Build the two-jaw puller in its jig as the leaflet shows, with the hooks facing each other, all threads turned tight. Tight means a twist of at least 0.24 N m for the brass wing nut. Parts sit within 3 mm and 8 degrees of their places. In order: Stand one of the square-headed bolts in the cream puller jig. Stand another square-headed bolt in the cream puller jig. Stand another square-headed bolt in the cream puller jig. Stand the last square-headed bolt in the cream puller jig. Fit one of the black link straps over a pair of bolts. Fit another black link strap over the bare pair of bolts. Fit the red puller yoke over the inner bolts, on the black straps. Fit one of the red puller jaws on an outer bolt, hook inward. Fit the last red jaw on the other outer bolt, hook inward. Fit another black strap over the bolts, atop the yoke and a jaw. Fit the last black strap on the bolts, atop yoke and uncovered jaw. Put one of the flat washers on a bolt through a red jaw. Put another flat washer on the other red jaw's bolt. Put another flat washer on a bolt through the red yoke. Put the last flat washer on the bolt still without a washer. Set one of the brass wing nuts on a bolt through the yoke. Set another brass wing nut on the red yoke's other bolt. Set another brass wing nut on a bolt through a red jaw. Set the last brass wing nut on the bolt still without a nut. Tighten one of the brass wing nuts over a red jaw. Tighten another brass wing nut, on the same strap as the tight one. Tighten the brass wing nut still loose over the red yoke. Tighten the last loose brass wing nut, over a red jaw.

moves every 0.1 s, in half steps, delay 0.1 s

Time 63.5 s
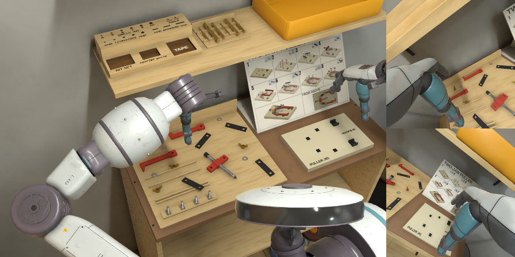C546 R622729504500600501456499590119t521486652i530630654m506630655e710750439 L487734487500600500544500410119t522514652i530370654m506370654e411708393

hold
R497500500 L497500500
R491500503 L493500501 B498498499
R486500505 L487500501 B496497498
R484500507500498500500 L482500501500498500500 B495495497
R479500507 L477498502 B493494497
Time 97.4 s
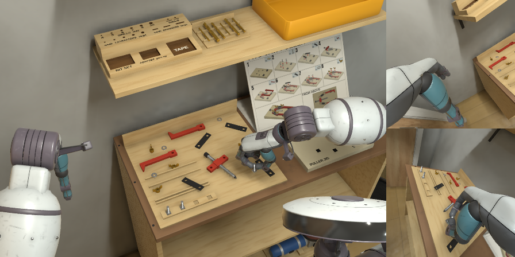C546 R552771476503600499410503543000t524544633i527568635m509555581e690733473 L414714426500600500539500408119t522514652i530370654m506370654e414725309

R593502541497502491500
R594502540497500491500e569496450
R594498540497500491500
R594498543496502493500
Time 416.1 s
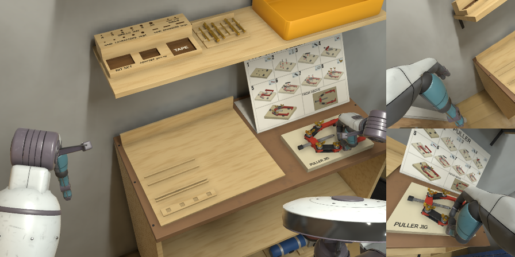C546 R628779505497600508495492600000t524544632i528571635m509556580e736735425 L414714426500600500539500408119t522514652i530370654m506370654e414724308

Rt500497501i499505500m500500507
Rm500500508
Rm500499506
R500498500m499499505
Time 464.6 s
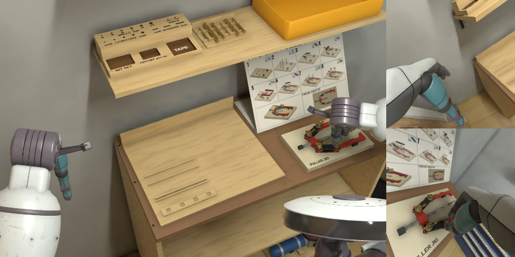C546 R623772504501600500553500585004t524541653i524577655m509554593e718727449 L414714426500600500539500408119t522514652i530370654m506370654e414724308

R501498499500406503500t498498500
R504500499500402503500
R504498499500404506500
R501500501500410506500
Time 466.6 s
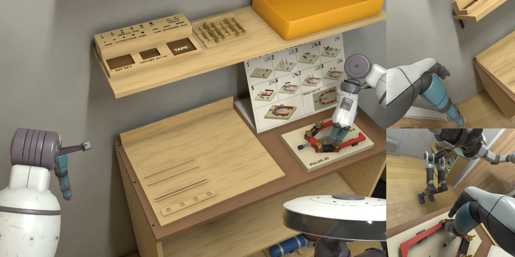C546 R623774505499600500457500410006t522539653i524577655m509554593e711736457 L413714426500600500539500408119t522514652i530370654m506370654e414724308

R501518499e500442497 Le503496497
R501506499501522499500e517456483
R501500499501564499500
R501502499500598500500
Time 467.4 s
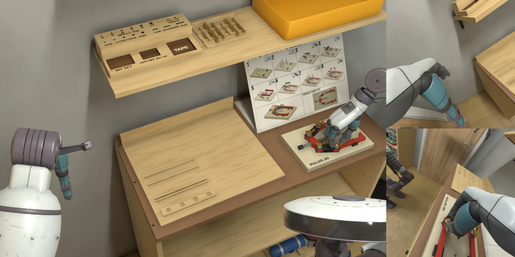C546 R623776504502600500401502488007t520539653i524578656m509554593e729732436 L414714426500600500539500408119t522514652i530370654m506370654e414724308

R500500500503590503500
R500500500503582503500
R500498500503580503500t502501500
R500498500503578503500i499499500
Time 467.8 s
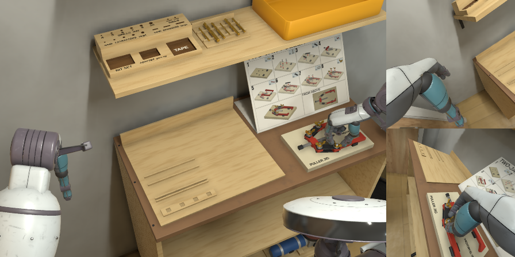C546 R623776504501600499413501549008t519538653i524578655m509554593e735735426 L414714426500600500539500408119t522514652i530370654m506370654e414724308

R500498500503578500500t503502500
R500500500503578500500t504503500
R500500500503580500500
R500498500501582499500t506504499
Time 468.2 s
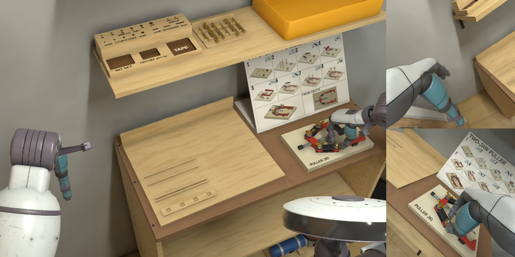C546 R623776504499600499454500589009t518537654i524578655m509554593e736735425 L414714426500600500539500408119t522514652i530370654m506370654e414724308

R500500500501586499500t507504499e471484553 Le501500501
R500500500501590496500t508505499
R500498500501578496500t509505499i499498499
R500498500501546496500t510506499
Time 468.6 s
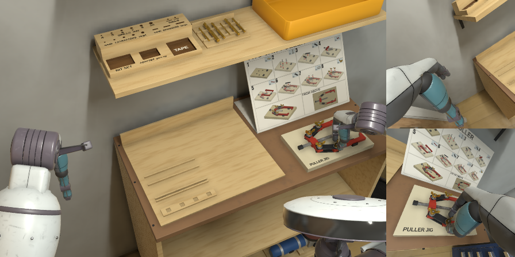C546 R623776504499600500513500599009t516536653i524578655m509554593e729732436 L414714426500600500539500408119t522514652i530370654m506370654e414724308

Rt512506499
Rt514507499
Rt514508499i499497499
R500496500499496499500t515508499
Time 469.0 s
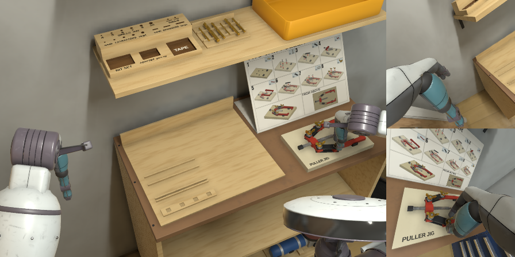C546 R623776504500600500518500598009t517537653i524578655m509554593e727731438 L414714426500600500539500408119t522514652i530370654m506370654e414724308

R500490500500482500500t515509499
R500482500500470500500t515509499
R500468500500464500500t514509498
R487466501501462501500t512510498
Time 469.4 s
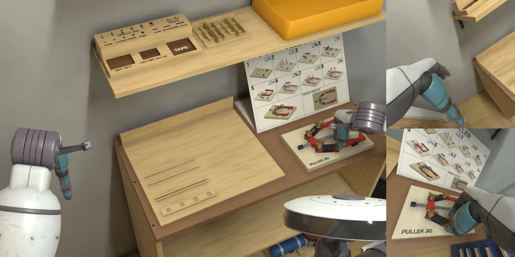C546 R623771504501600500494500600001t531543652i524576654m509554593e730732434 L414714426500600500539500408119t522514652i530370654m506370654e414724308

R459484501499462501500t502503499
R439498500499462501500t492496501i500501501
R432502502499462501500t490494501e478486532 Le501500501
R442502500499456501500t492495501
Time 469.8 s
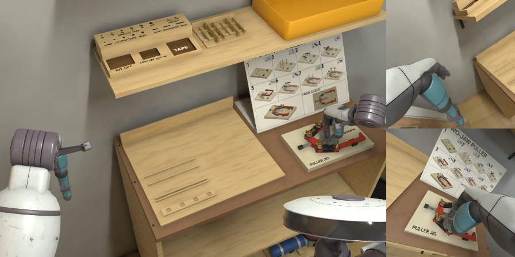C546 R612771504501600500469501595003t525542653i524577655m509554593e728730438 L414714426500600500539500408119t522514652i530370654m506370654e414724308

R469498500500440503500i500501500
R493502498500426503500
R504500499500422503500
R503500500499424504500
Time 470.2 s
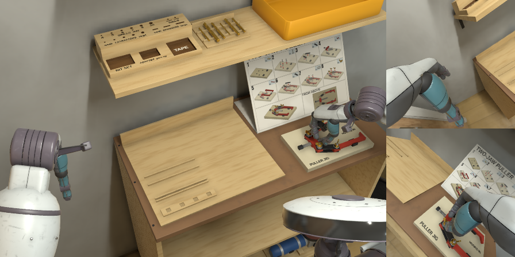C546 R608770504501600501427501568006t522539653i524577655m509554593e729731436 L414714426500600500539500408119t522514652i530370654m506370654e414724308

R501502501497424503500
R500502503499422501500e486494520 Le501500501
R499502501499418501500
R500500500499416501500
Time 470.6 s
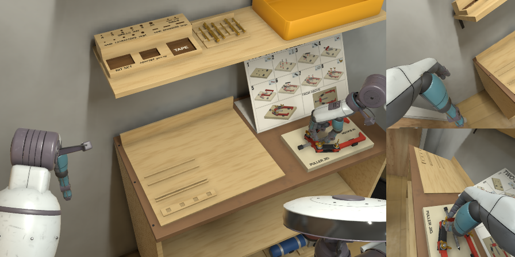C546 R608770504500600501401500516006t522539653i524577655m509554593e726731440 L414714426500600500539500408119t522514652i530370654m506370654e414724308

R500502500497410500500
R501502501496404499500e444490568
R500502500496398499500
R499500501496394499500e424488577
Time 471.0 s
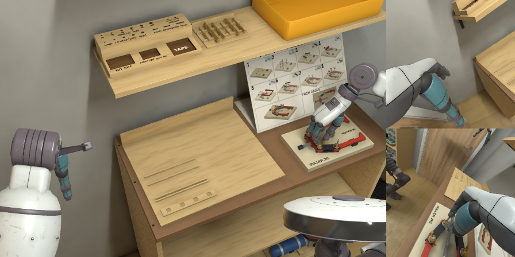C546 R608770504499600501420500440006t522539653i524577655m509554593e715729453 L414714426500600500539500408119t522514652i530370654m506370654e414724308

R499500499497392497500
R499502499497400497500e418490568
R499514499497436497500
R500524500
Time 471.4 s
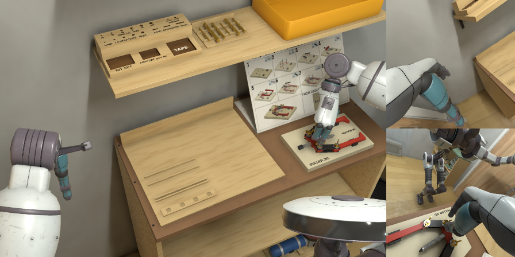C546 R608772504499600500466500406006t522539653i524577655m509554593e701728465 L413714426500600500539500408119t522514652i530370654m506370654e414724308

R503522500
R503512500500508497500
R501504499500544497500
R500502500501586499500e567504446
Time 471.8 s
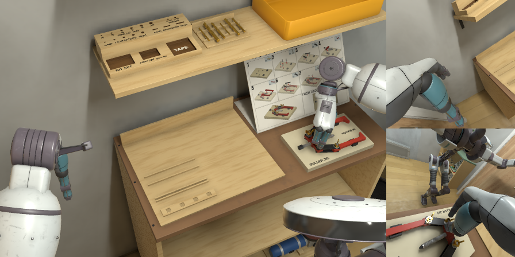C546 R608775504501600500446500416006t522539653i524577655m509554593e703730464 L413714426500600500539500408119t522514652i530370654m506370654e414724308

R503500500501606501500 Le500500500
R504498499501608501500
R504496499501604501500
R501500499503598503500i500499500
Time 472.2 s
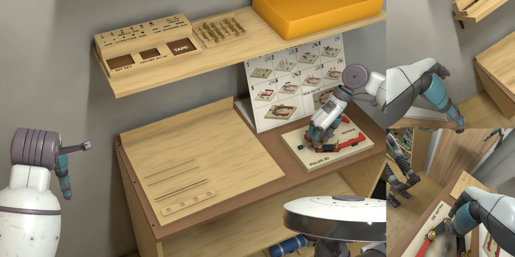C546 R609775504502600500402502478007t521539653i524578655m509554593e719730449 L414714426500600500539500408119t522514652i530370654m506370654e414724308

R500498500503592503500
R501498499501584504500i500498500
R501500499503580503500
R500500500503578503500
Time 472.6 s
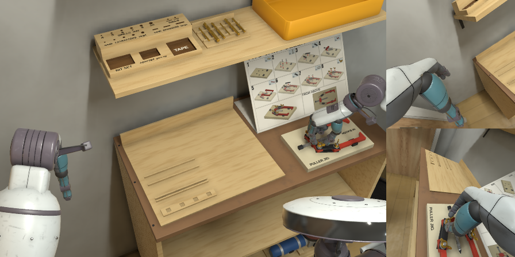C546 R608775504501600499408501539007t521538653i524577655m509554593e727732438 L414714426500600500539500408119t522514652i530370654m506370654e414724308

R499498499503576500500
R499500499503576500500i499499499e509496492
R499500499503576500500t501501500
R500498500503578500500
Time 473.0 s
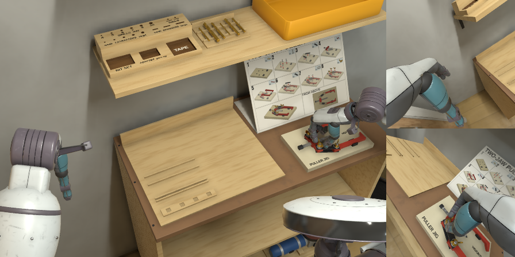C546 R608775504500600499438501578007t521538653i524577655m509554593e729732436 L414714426500600500539500408119t522514652i530370654m506370654e414724308

R500500500501580499500e477486534 Le501500499
R499500499501584499500t502502500
R497498500503590497500
R497500500501596496500t502502499e427472579
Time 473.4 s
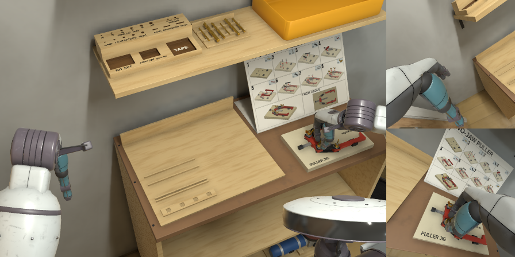C546 R608775504498600499504501600007t521539654i524577655m509554593e722729445 L414714426500600500539500408119t522514652i530370654m506370654e414724308

R497500500501600496500
R497498500501590496500
R499498501500570494500i499500500e428482561
R499498501500558494500i500501500
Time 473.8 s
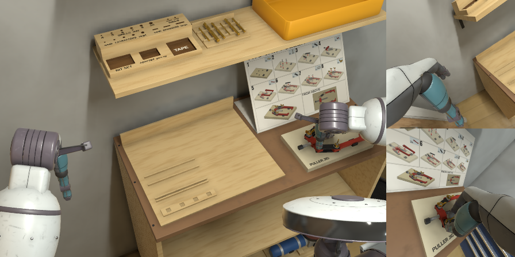C546 R608775504498600500556501583006t521539653i524577655m509554593e707725460 L414714426500600500539500408119t522514652i530370654m506370654e414724308

R499500501499556496500e444474540
R499500501499540496500t502500500e461466526
Rt501503500i500497500
R500500500500504497500t501506499i501494499m500500497
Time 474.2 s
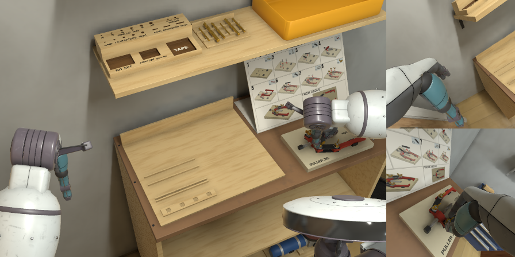C546 R608775504500600500576500565005t521539653i524576655m509554593e699720465 L414714426500600500539500408119t522514652i530370654m506370654e414724308

Rt501509498i501491498m500499496
R501500501500500500500t501504499i500497499
R500496500500488500500t501501500i500501500m500500496e510488490
R500490500500472500500i500502501m500500496e522478479
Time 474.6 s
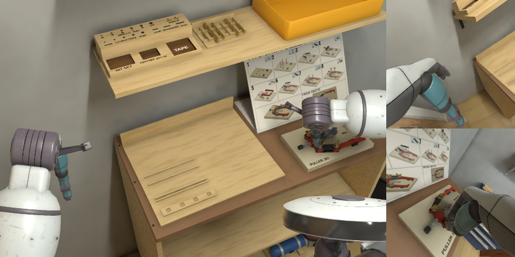C546 R608774504500600500572500569000t521542652i524572654m509554588e700719465 L414714426500600500539500408119t522514652i530370654m506370654e414724308

R500482500500464500500t501497501i499505501m500501500e530482474
R501478499499462501500t500496501i499504501m500500503e534500472
R501484499499442501500
R501494501500416503500t500498500m500500503
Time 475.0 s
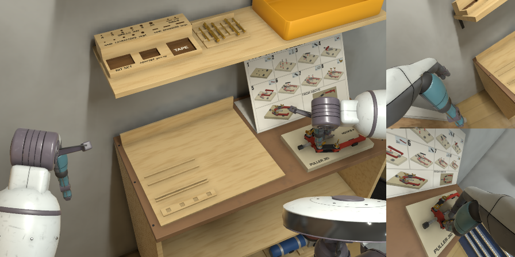C546 R608771504501600499540500591006t521539653i524576655m509554589e708718458 L414714426500600500539500408119t522514652i530370654m506370654e414724308

R503498500500402503500i500501500m499500503
R504498499500402503500
R503500500501406504500m500500502
R501502501500412506500
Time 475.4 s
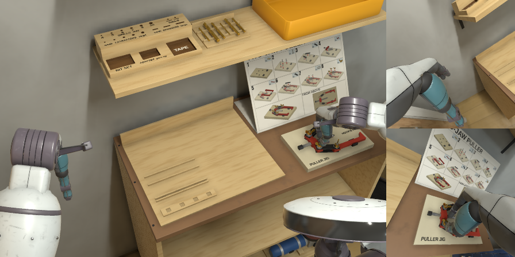C546 R608771504502600500479501598007t521539653i524577655m508554592e723727443 L414714426500600500539500408119t522514652i530370654m506370654e414724308

R501500501500418506500e539518445
R501500501499420504500
R500500500499420504500
R500502500499422504500
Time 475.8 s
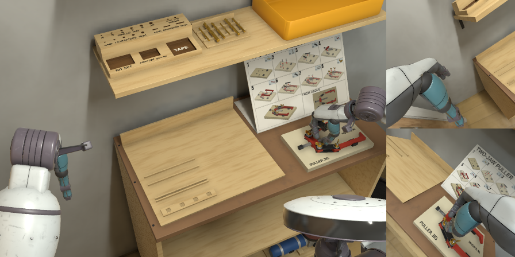C546 R608770504501600501422500562007t521539653i524577655m509554593e729730436 L414714426500600500539500408119t522514652i530370654m506370654e414723308

R500502503497424503500
R500502503497422503500
R500500500497420503500e477490531 Le501500501
R500500500496418501500
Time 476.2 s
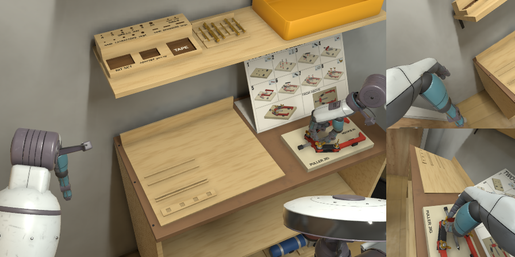C546 R608771504500600501401500516007t521539653i524577655m509554593e726729439 L414714426500600500539500408119t522514652i530370654m506370654e414723308

R499498501497412500500
R497502500497404500500e440484567
R497502500496396499500
R497500500496392499500e417482581
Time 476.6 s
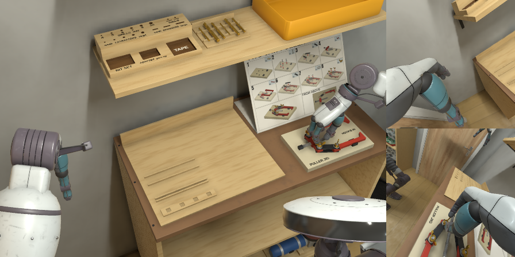C546 R609770504499600502420500440007t521539653i524577655m509554593e715726452 L414714426500600500539500408119t522514652i530370654m506370654e414724308

R497502500497392497500
R497508500497418497500
R499522499496462496500
R501524499
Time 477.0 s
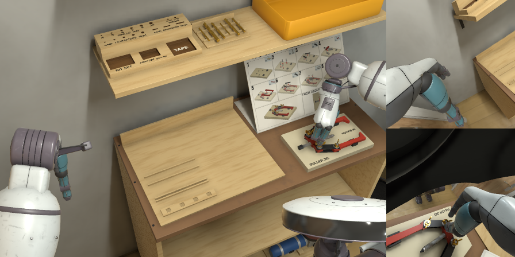C546 R608773504499600500456500410007t521539653i524577655m509554593e703726463 L413714426500600500539500408119t522514652i530370654m506370654e414724308

R501516499
R500506500501526499500e517496486
R499502499501570499500 Le499504504
R501498499500598500500
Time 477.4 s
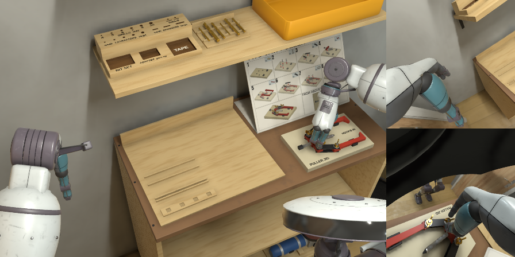C546 R608775504501600500429501429007t521539653i524577655m509554593e707726460 L413714426500600500539500408119t522514652i530370654m506370654e414724308

R504500499501606501500e580514425
R503498500501604501500
R501498499501598504500
R501500499501592504500
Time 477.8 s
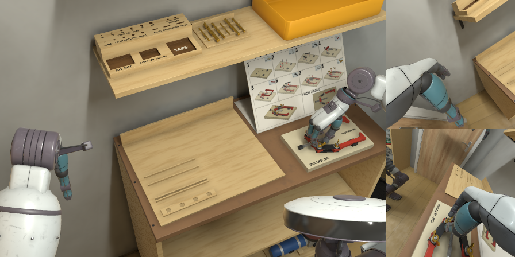C546 R608775504502600499401501487007t521538653i524578655m509554593e722729445 L414714426500600500539500408119t522514652i530370654m506370654e414724308

R501498499503584503500t501501500
R500498500501578501500i500499500
R500498500501576501500t501502500
R500500500504576501500
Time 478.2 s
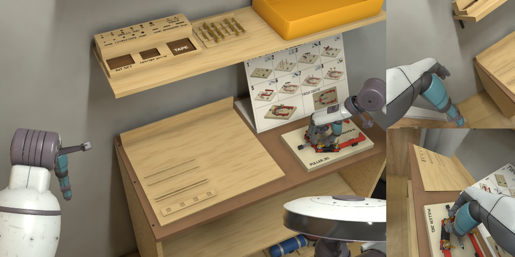C546 R608775504501600499411501545007t521538653i524578655m509554593e728731437 L414714426500600500539500408119t522514652i530370654m506370654e414724308

R499500499504576501500e507494487 Le501500501
R499498499503578500500
R500498500501580499500
R500500500501580499500i499499500
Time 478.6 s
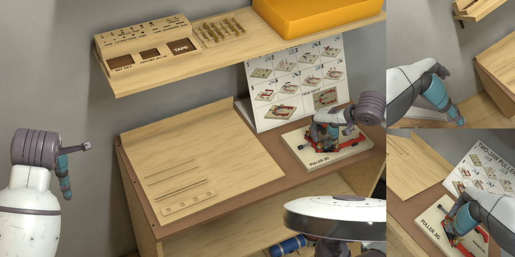C546 R609775504500600499457501590007t521539653i524577655m509554593e728730437 L414714426500600500539500408119t522514652i530370654m506370654e414724308

R497498500501584499500e461478549
R497500500501590499500
R497498500501596496500e429464580
R497500500501600496500t502502500e414456586
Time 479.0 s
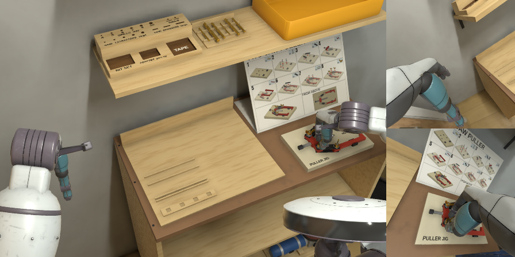C546 R609775504498600499513501599007t521539653i523577655m509554593e718725449 L414714426500600500539500408119t522514652i530370654m506370654e414725309

R497498500501602496500e404450585
R499498501500604494500
R499498501500580494500
R499500501500538494500e457486530
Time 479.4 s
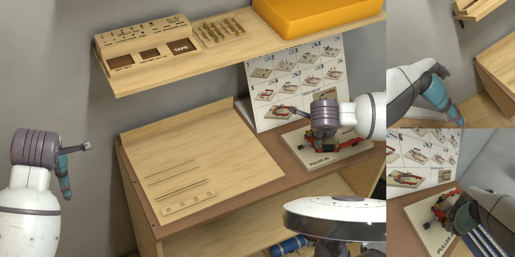C546 R608775504498600500573501568006t521539653i523577655m509554593e701718464 L413714426500600500539500408119t522514652i530370654m506370654e414724308

Ri500501500
R500498500t502501500
R500500500
R499498501499490499500
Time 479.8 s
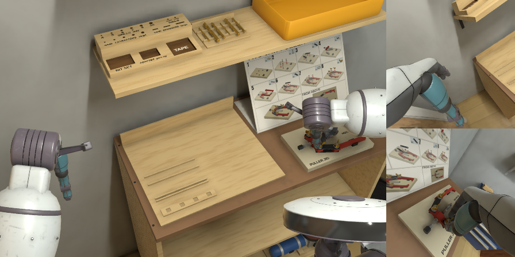C546 R608775504500600500576500565006t521539654i523578655m509554593e699717465 L414714426500600500539500408119t522514652i530370654m506370654e414724308

R500494500500474500500
R500484500500464500500
R501476499499462501500t502501499
R500482500499444501500t500500499e552508458
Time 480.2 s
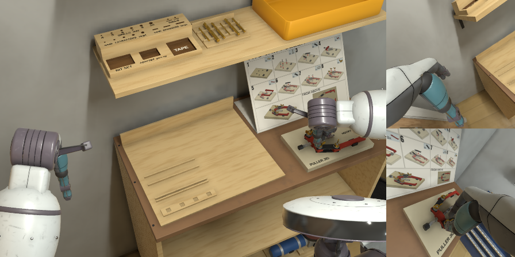C546 R608771504501600500555500583005t523540653i523578655m509554593e704717461 L414714426500600500539500408119t522514652i530370654m506370654e414724308

R500492500500418503500t499499500e576524435
R503498500500404503500e589536419
R506500500500402503500
R503500500501406504500
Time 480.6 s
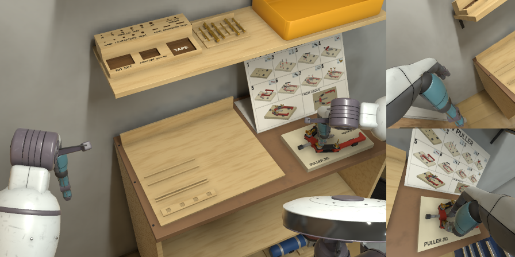C546 R608771504502600499497501600006t522539653i523578655m509554593e720723447 L414714426500600500539500408119t522514652i530370654m506370654e414724308

R501500501500412506500
R500500500499416504500
R500502500499420504500
R501502501499424504500
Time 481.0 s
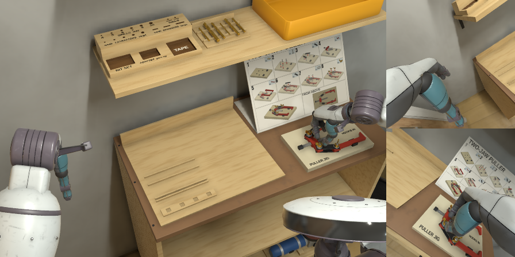C546 R608771504502600500438501579006t522539653i523578655m509554593e728729437 L414714426500600500539500408119t522514652i530370654m506370654e414724308

R501502501499424504500e509502489 Le501500501
R501500501499424504500
R499498501497424503500
R499500501496422501500
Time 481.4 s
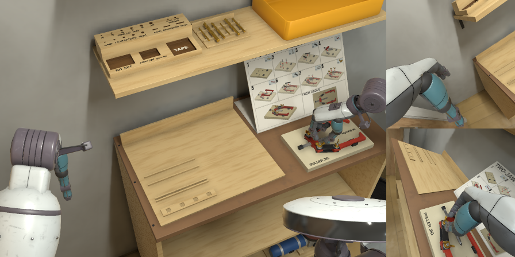C546 R608771504501600501406500533006t522539653i523578655m509554593e728729437 L414714426500600500539500408119t522514652i530370654m506370654e414724308

R499502501496418501500
R499502501496412501500e460484550
R500502500497406500500
R499500499497398500500e432482574
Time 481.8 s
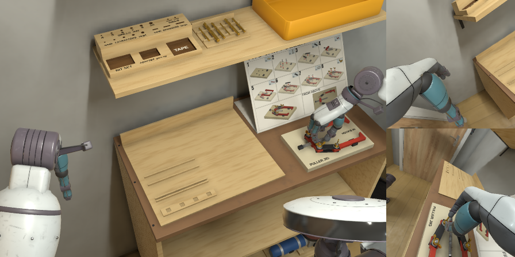C546 R609771504500600502405500469006t522539653i523578655m509554593e720727448 L414714426500600500539500408119t522514652i530370654m506370654e414724308

R497502500496392499500
R496500501497390497500e412480579 Le500502500
R497506500497412497500
R499516499497454497500
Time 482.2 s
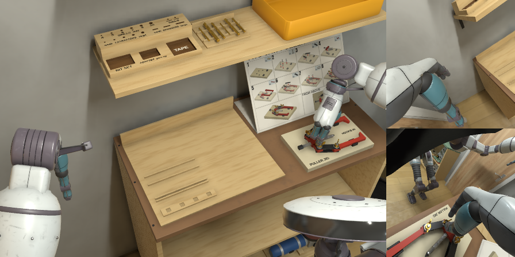C546 R608772504498600501454500411006t522539653i523578655m509554593e705724462 L413714426500600500539500408119t522514652i530370654m506370654e414724308

R500524497
R501518499
R500508500500520497500
R499502501500560497500e544502465
